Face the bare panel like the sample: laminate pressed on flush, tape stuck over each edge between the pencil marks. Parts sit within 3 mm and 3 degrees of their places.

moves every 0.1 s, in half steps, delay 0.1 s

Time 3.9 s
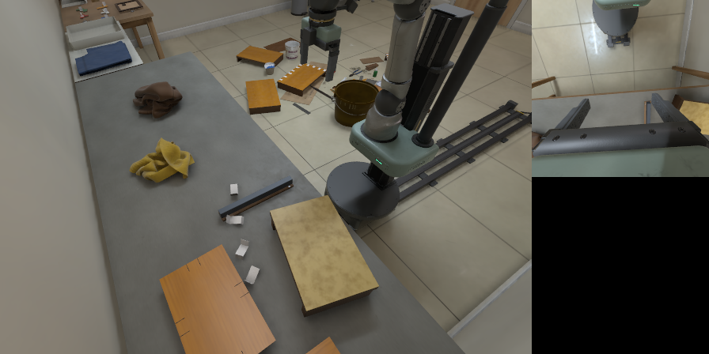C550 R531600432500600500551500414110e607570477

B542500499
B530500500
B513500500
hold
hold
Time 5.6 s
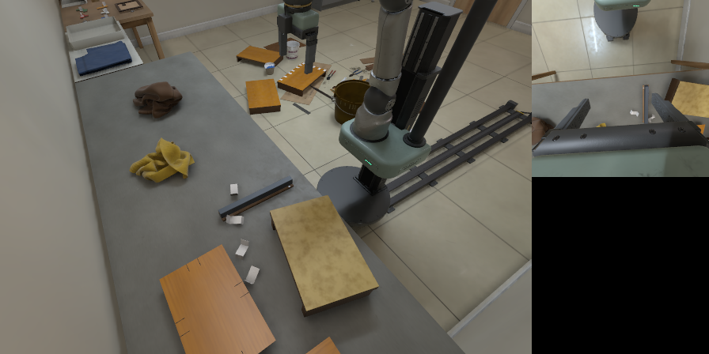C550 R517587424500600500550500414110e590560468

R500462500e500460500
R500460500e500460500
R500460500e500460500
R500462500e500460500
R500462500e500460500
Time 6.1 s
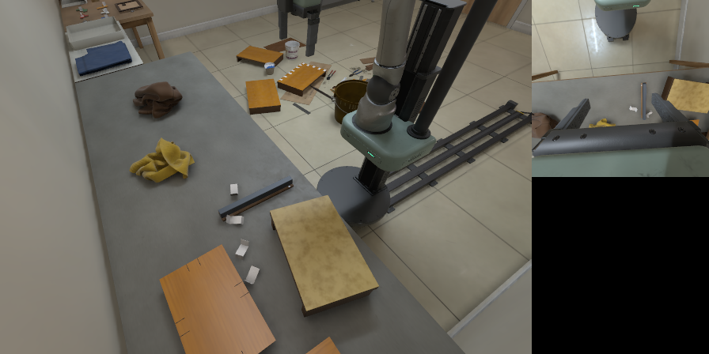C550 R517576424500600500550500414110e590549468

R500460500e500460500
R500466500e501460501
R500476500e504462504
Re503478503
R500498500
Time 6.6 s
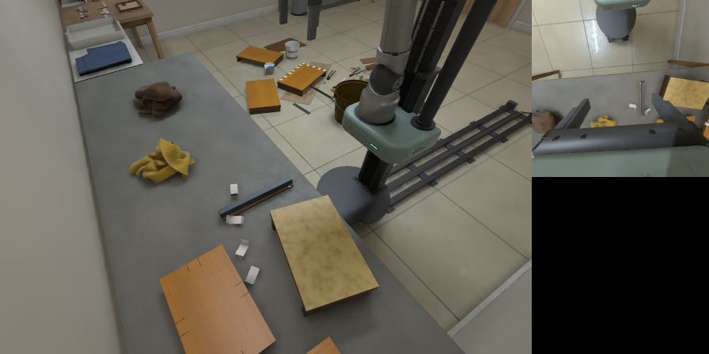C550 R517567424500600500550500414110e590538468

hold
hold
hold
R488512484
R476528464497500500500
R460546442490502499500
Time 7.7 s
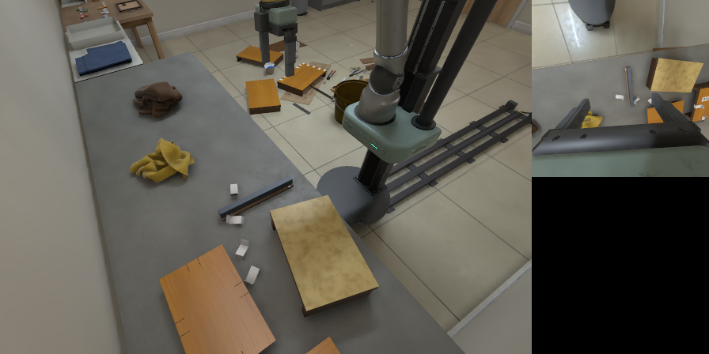C550 R504582406502599485546485413110e578542461

R444562422464510497472
R445562420464510497500
R447562422464510497500
R445562423464510497500
R445562423463510496500
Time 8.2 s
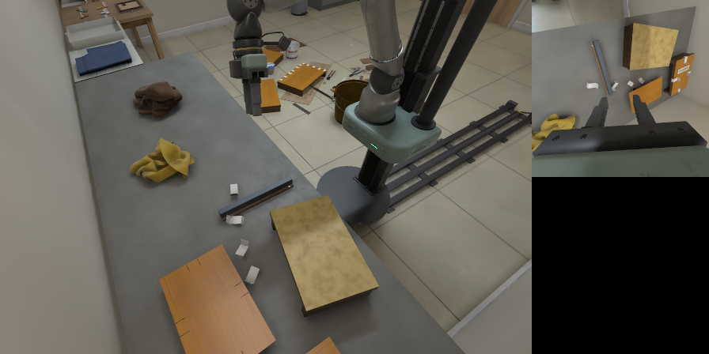C550 R488601382503587450536453420044e565548456

R445560423463510496500
R444560425466510496500
R445560423466510496500
R445562423464510497500
R445560423464510497500
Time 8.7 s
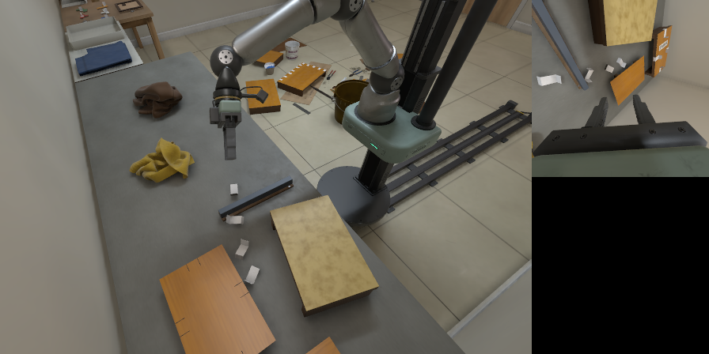C550 R473619361501566425527427437044e547561451

R447560425464510497500
R447562425464510497500
R450564427467510497500
R454566429470508497500
R461570432474508498500
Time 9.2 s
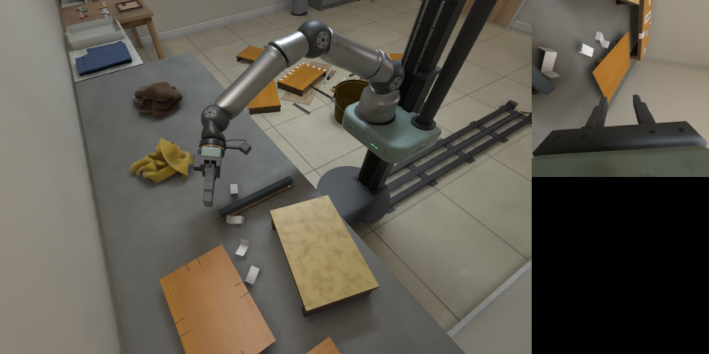C550 R458636339495539408519410461044e529585447

R469572439480506498500
R482558457
R493542472496502502500
R498520487
hold
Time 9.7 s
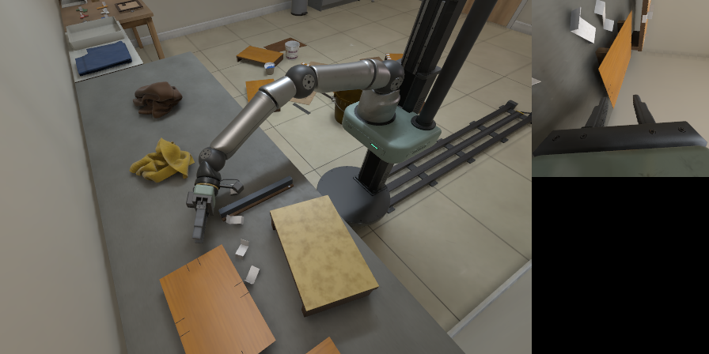C550 R451653326492526404517405473044e523611438

hold
R500500500
hold
R500506492499500499500
R499514475
R498518466
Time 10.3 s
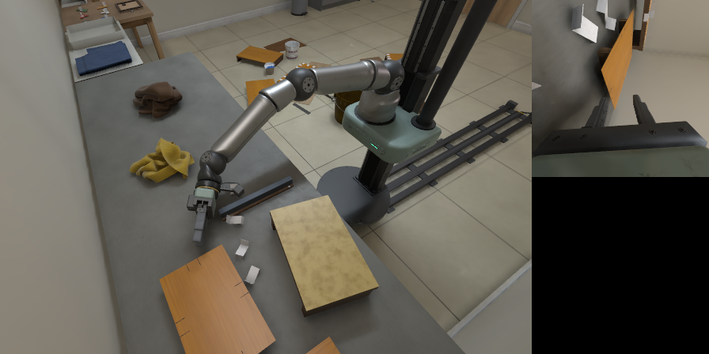C550 R451654324491525404516405474044e523613437

R501516469
R499512477
R498506485
R500502492
hold
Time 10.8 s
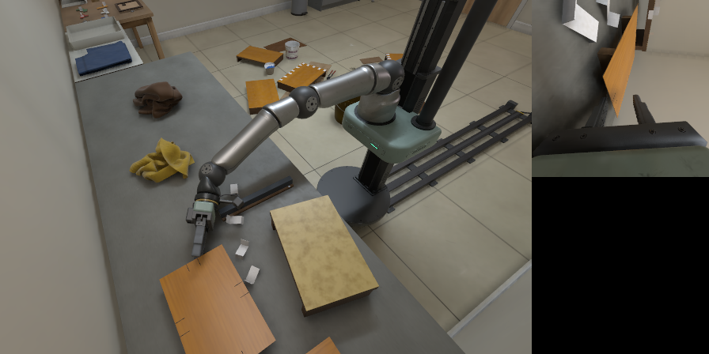C550 R451658317492525403516405474044e525623429

hold
R499500501500500500460
R500500500500500500460
R500500500500500500460
R500500500500500500488
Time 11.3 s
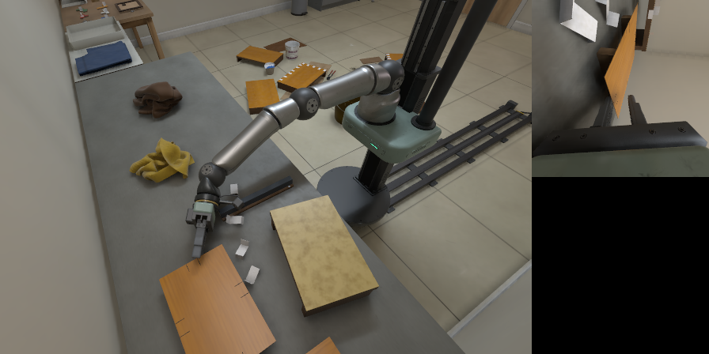C550 R451658317491525403516405474012e525624429

R500498500499500499500
R497484500494500495500
R499466501490500493500
R512446508485500492500
R528432514485502492500
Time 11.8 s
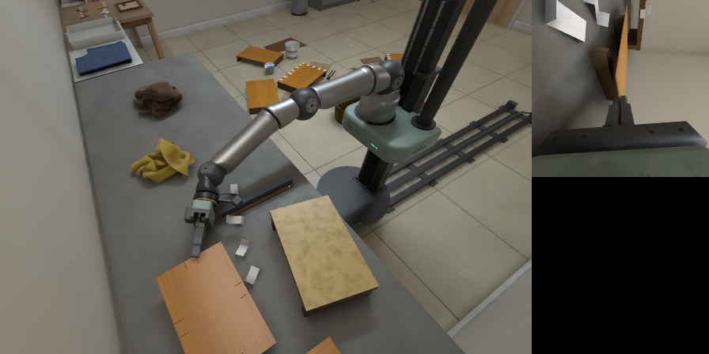C550 R451654317492520402512403479001e525623429

R544436523491504495500e493392561
R558452531496506499500
R570464539497508500500
R584474544499508499500
R594482545499510499500e508430583
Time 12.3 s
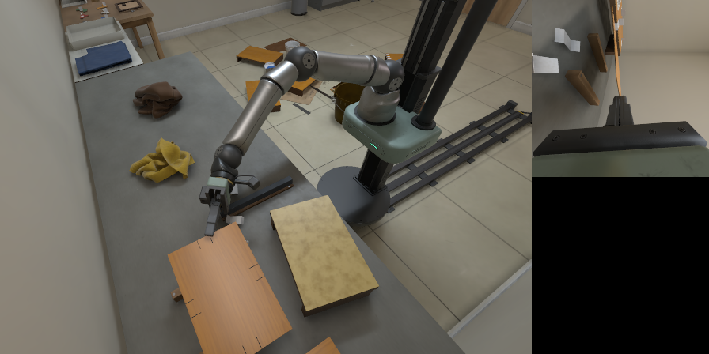C550 R464639324487512402508401487000e522597448

R598488546499510499500e520430564
R599494549499510499500
R596496549499510499500
R594496548499512499500
R593496549496512499500e554432503
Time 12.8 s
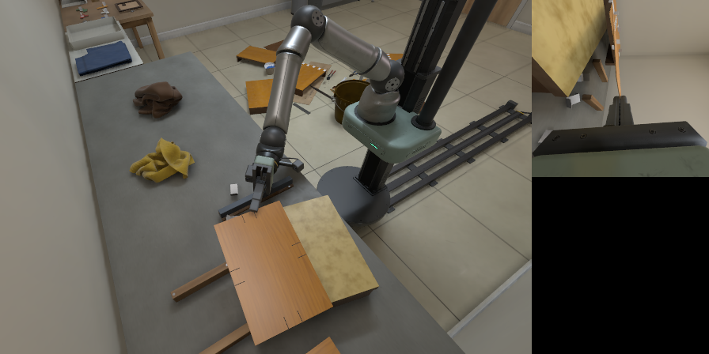C550 R490636338477512403505401487000e530576463

R592498551496510499500e550444505
R592498551497510500500e551448503
R583496543497508500500e545458501
R564498531e531472501
R539500519e518484501
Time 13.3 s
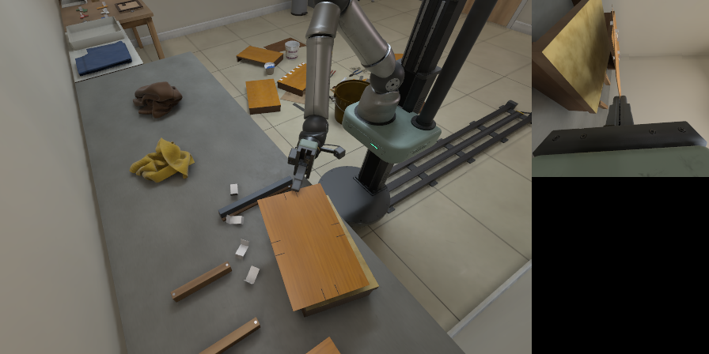C550 R516635352467510406503401488000e545560464

R517498508e507494501
hold
hold
R499514501
R497526503
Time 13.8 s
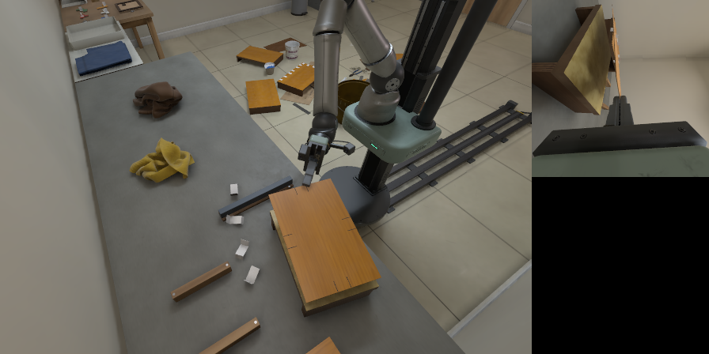C550 R521635354467510406503401489000e547558464

R499530501497500500500
R499528501
R499522501
R500514500500500500520
hold
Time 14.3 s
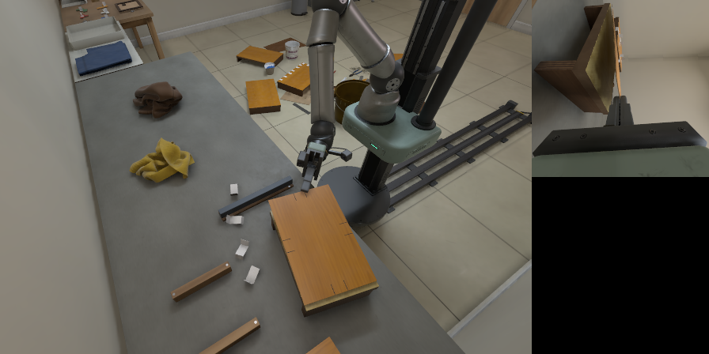C550 R520642355467509406503401490000e542563462

hold
hold
R500500500500498500500
R500500500497494497500
R500500500494488497500e477518519
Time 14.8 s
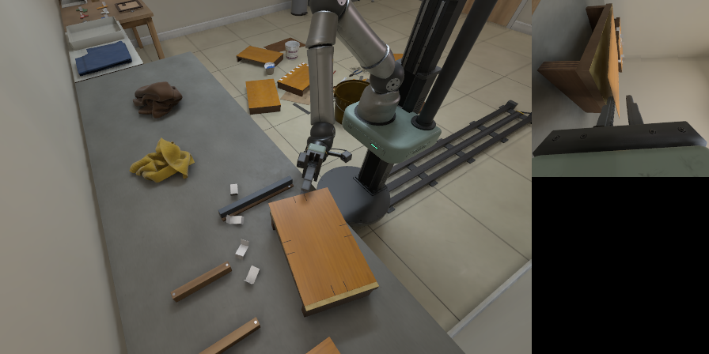C550 R520643355468509406503401490020e541563462

R499500499490480496500
R499500499488472495500
R499500499491468495500
R499500499494466497500
R500500497497466497500
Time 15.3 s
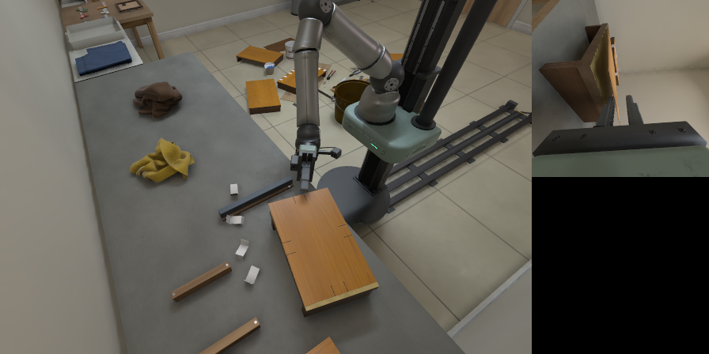C550 R520643354488502401500400498020e533571469

R501500499499466499500
R501500499500464500500
R500502497500466500500e484524499
R501500499500474500500
R503500500504482501500
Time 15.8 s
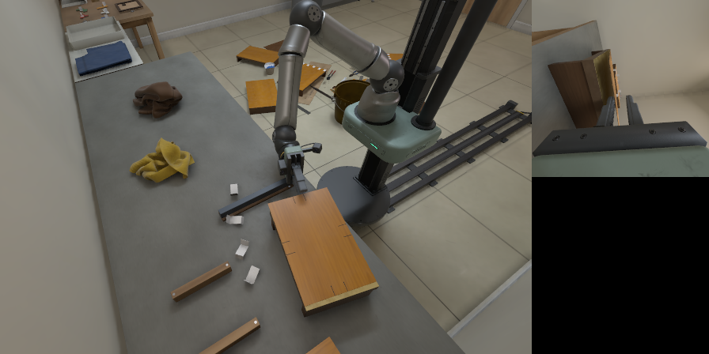C550 R520643354521500402499400499020e527578472

R503506497516490504500
R500510497527498509500
R503512497533500511500
R503512497534500510500
R500512497534500510500
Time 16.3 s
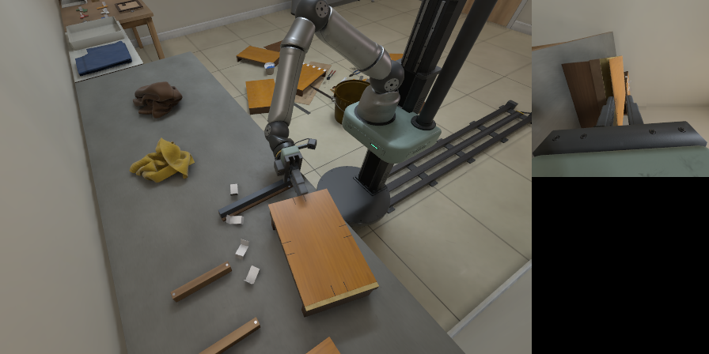C550 R521645353528519406505402481020e533571468

R501510499532500510500
R501508499530500509500
R500508497530500509500
R500506497527500509500
R500504497524500509500
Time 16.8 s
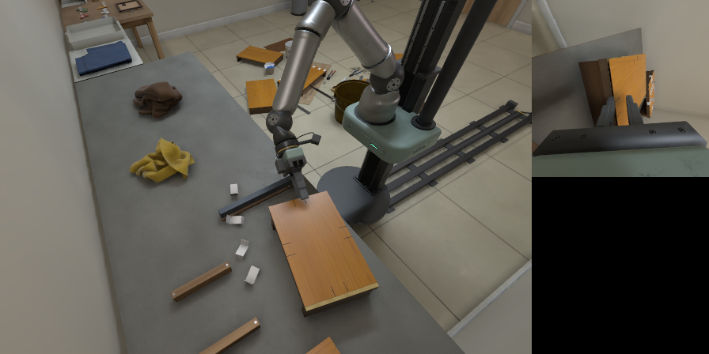C550 R521648353526549417513413453020e545561459

R501502499524500509500
R501500499526500507500
R501502499524500506500
R501502499523500507500
R501502499523500507500
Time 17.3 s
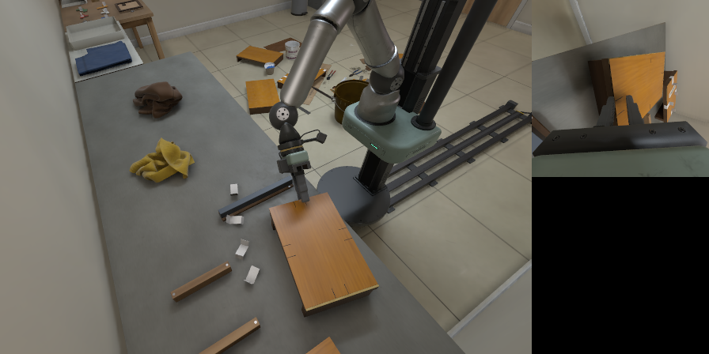C550 R521648352521569431519428434020e554556451

R501500499526500507500
R499502499526500507500
R499502499524500509500
R499502501522502506500
R500500506517502505500
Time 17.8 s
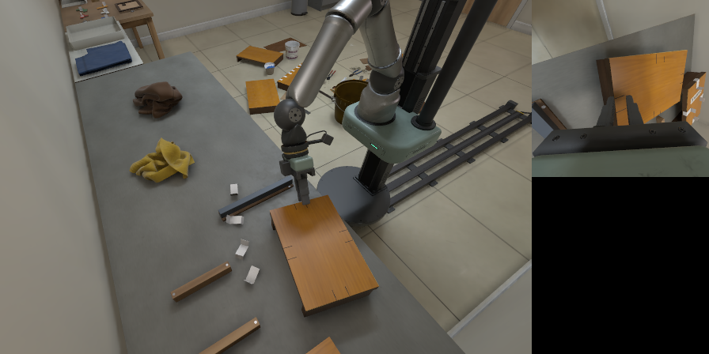C550 R521649352516585449524447419020e562555442

R498498509517500505500
R497494506519500506500
R501480490516502506500
R506466473513506504480
R512474451519512503500
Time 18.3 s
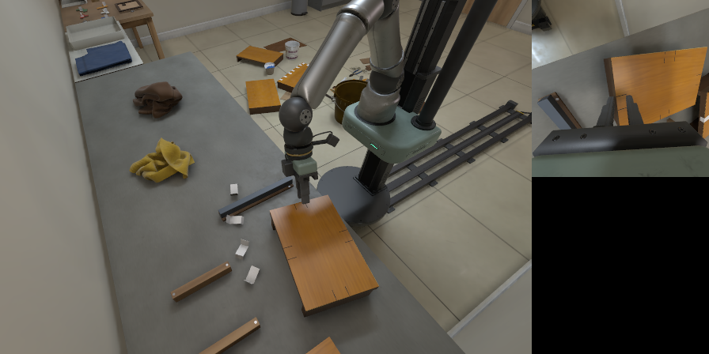C550 R521647352510593464525462411020e567555437

R514490434524516506500
R515500424527518506500
R512502427529520504500
R514504429529520504500
R515504430527518503500
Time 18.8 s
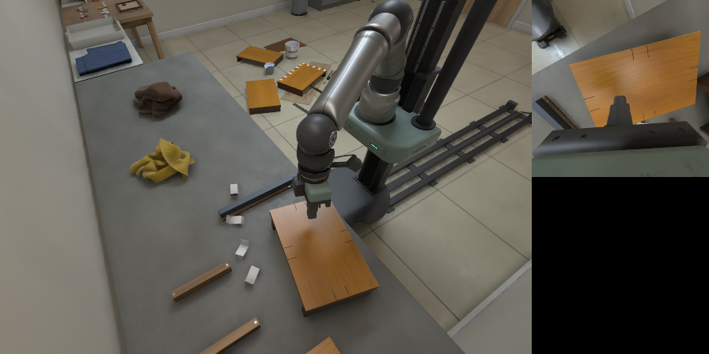C550 R524643335503599485512485402000e571566418

R511508443517512502500
R508512459508506500500
R503504481503502500500
hold
hold
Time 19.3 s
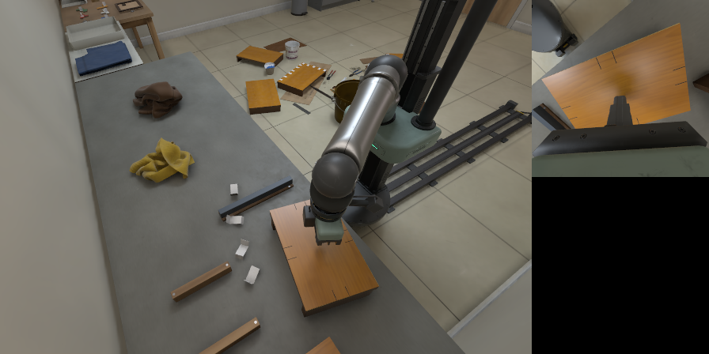C550 R527645322501600500502500400000e570587401

hold
R499514499
R499524499
R500526500
R500522500
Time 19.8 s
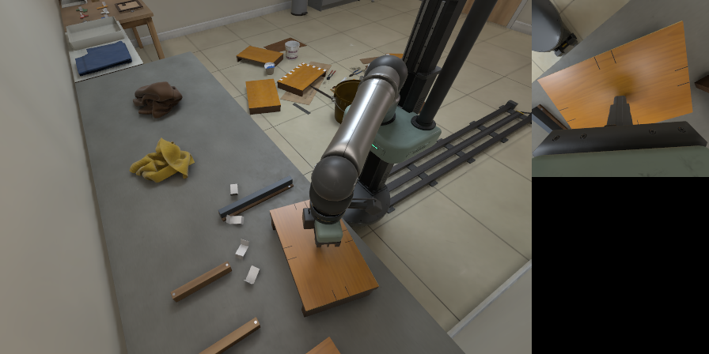C550 R527648322500600500502500400000e570588401

R500522500
R500522500
R500526500
R500534500
hold
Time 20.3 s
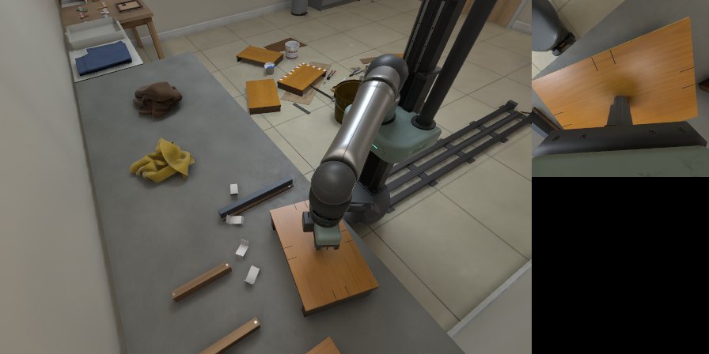C550 R527651322500600499502499400000e570587401

hold
R500514500504500498536
R500488500504502498500
R492454503503510497500
R483426504498518496500
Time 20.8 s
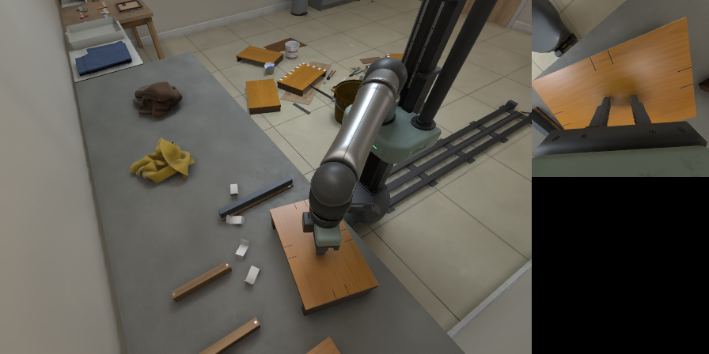C550 R527648322501600501501501400036e570588401

R476446508498526493500
R474474514498532490500
R473494518498534490500
R475504518498536490500
R474508514497536489500
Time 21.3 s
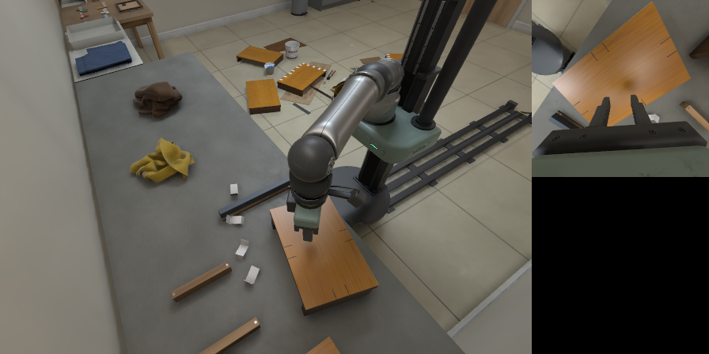C550 R520639325508600498473500404036e564592402

R471510508495534490500
R469510501495534490500
R471510496495536490500
R470510494494536492500
R474508493493534493500
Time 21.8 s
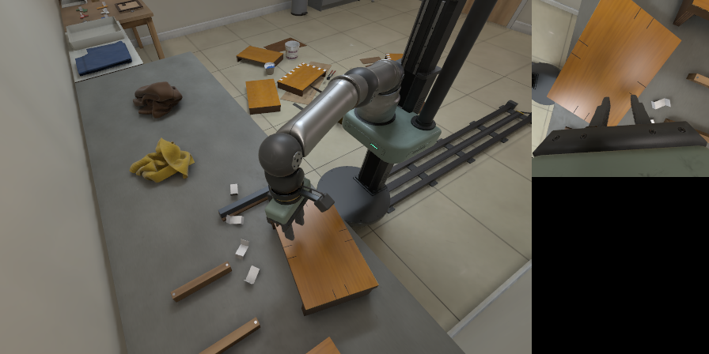C550 R512641326515598489442500419036e556596405

R474506490493534493500
R475508488493536493500
R474508487493536493500
R475504486491534495500
R472506483491534495500
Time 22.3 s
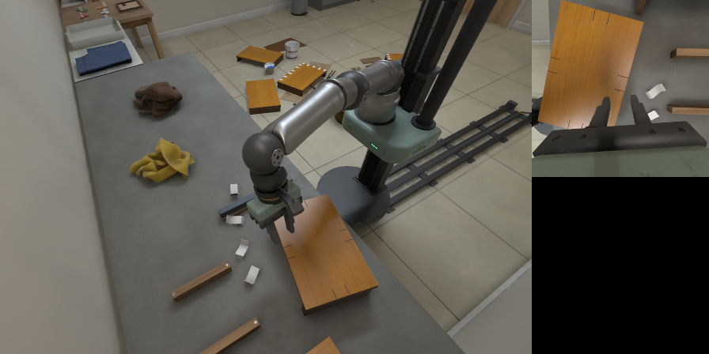C550 R505643323516596477418500443036e552599406

R472502483490536496500
R472506480490536496500
R474504479490534496500
R469506477490534496500
R471506476490536499500
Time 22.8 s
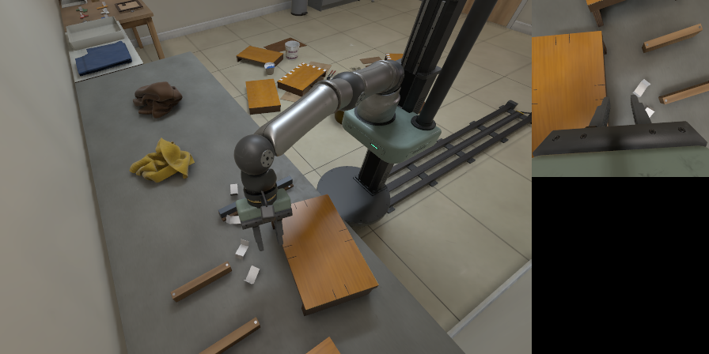C550 R497645318510593464403500474036e550600408

R472508477490536499500
R475510480489534501500
R475516483489534501500
R481516482490536502500
R479520484490536502500
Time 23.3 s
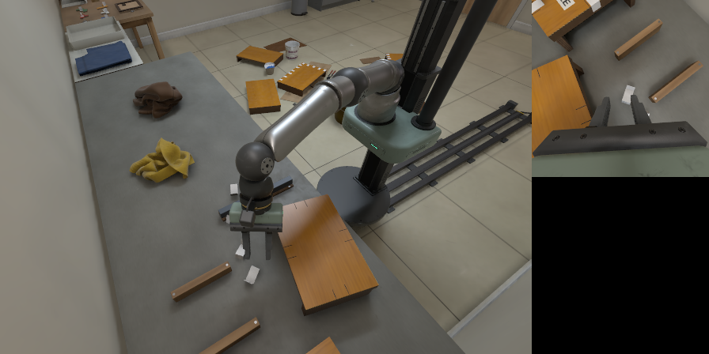C550 R490647313498589454400500505036e551598408

R481522485490536502500
R482530487489536503500
R485538487490532505500
R488542489494522503500
R493542493497512503500
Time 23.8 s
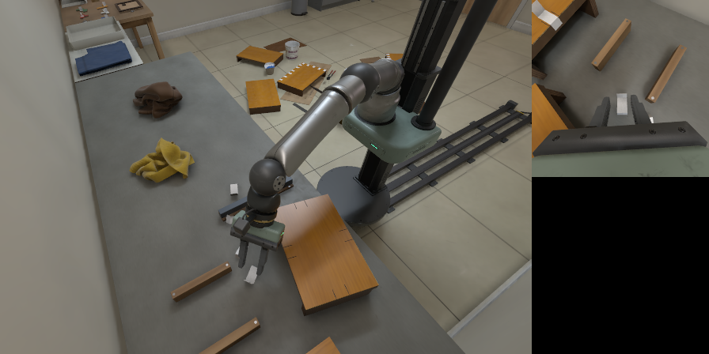C550 R485656309478584450408500539036e557594406

R497528497499506501500
hold
R500500500
hold
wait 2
R497510494
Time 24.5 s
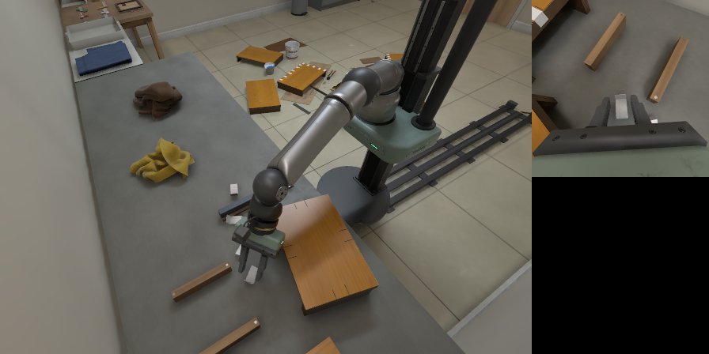C550 R485661308476583450410500543036e558596404

R494520489500498500500
R492524488
R494520489
R495514490
R497510492
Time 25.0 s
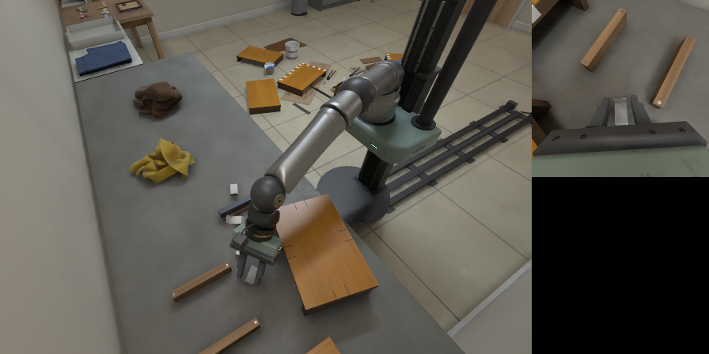C550 R483665305476583450409500542036e556602402

hold
hold
R501500501500500500483
R500500500
hold
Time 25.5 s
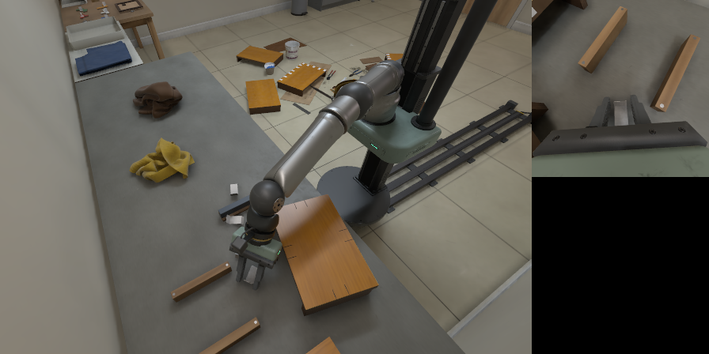C550 R483667304476583450409500543035e555605402

R500500500
R501498501500500500495
R503480503
R507458507
R518434519496490502500
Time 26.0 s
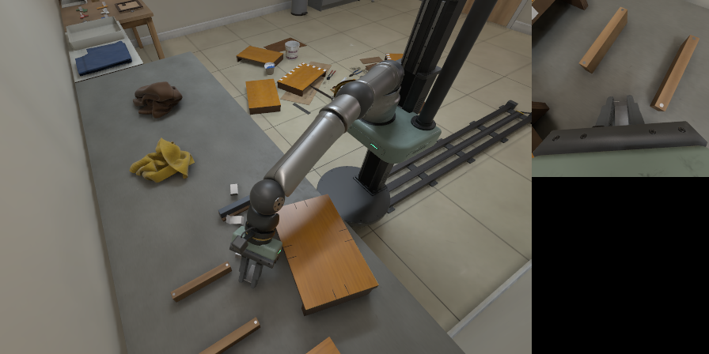C550 R483665305476583450409500542022e555603402

R528422531492480503500
R536424544489474503500
R543442548486470503500
R549456553485466502500
R555464558485466502500
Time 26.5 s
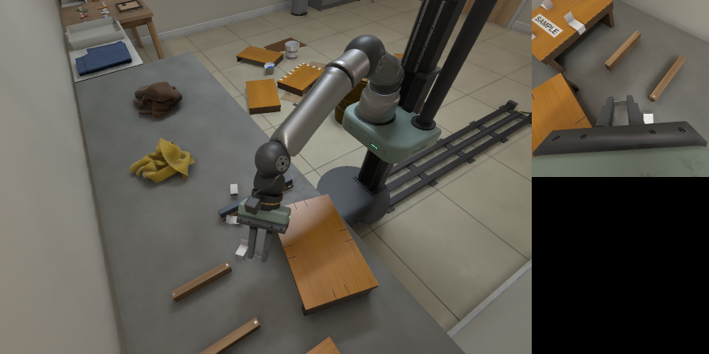C550 R491647314484577439403500525022e558578416

R557472560486466501500
R558476561484466499500
R558480561483466498500
R558484564484466496500
R560492565486466495500
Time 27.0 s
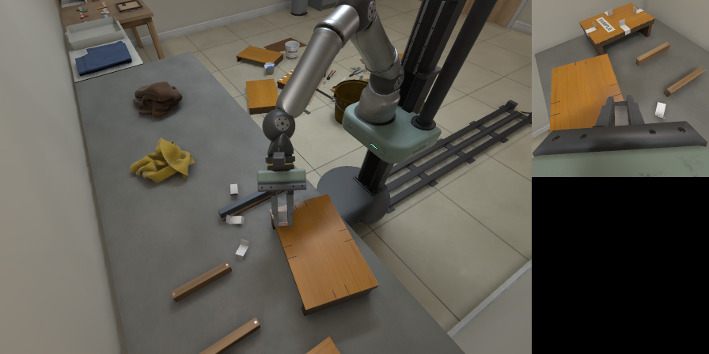C550 R507638330505567426400499493022e554561440

R558502564487470496500
R542516546491480498500
R522530526496490496500
R508524510
hold
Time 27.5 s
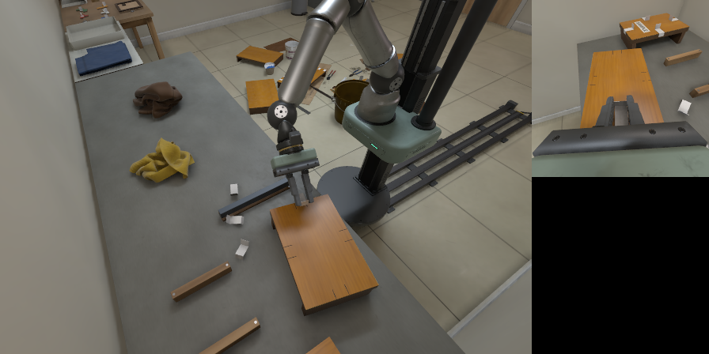C550 R520640344523559422404500472022e550558453

hold
hold
R499512499
R499524499499502501500
R500526497
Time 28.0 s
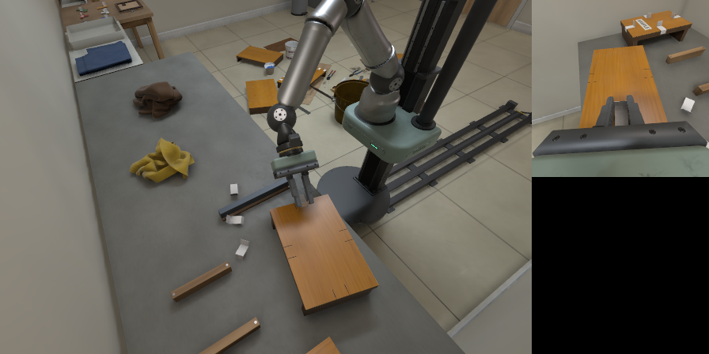C550 R520643345523559423404500471022e549559453

R500522497
R500518497
R501510499500500500512
R501504499
hold
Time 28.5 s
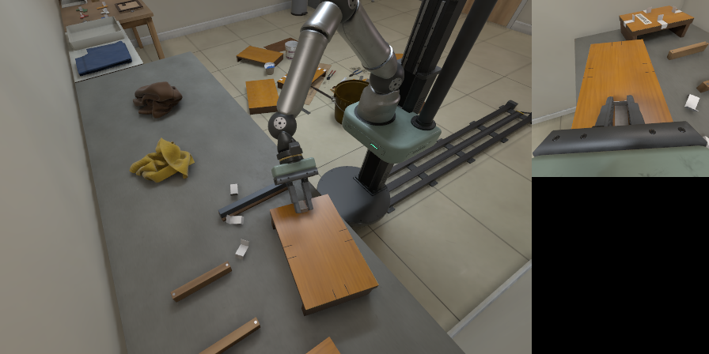C550 R520648344522558422404499472033e546562453

hold
R499500501
R496496510507500501500
R495494517516500504500
R497496521522498506500
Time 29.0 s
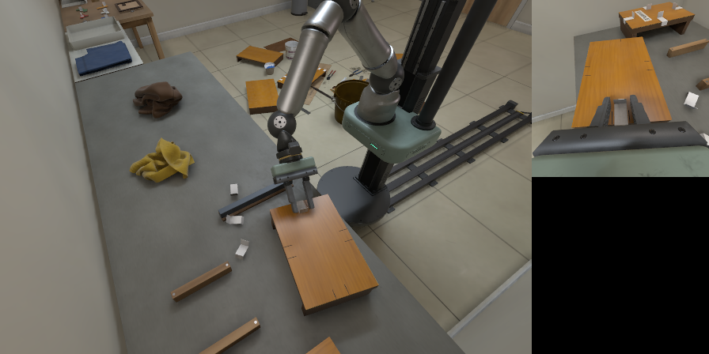C550 R520648345522561424404500472034e547561452

R495500520524500509500
R495500514523500507500
R497500506520500505500
hold
R501500499503500503500
